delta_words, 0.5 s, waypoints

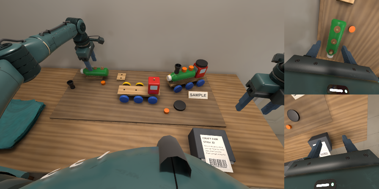R 350 338 238, 1 100 1, 99 0 -17, 67. L -274 425 597, 1 99 13, -6 13 -99, 68. Base. Head 10 49. Camera 528, 0 75 66, 100 0 0

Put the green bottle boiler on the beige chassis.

R right 0 L left 1 down 51 near 3 tipaway 0 B500500500 E499500
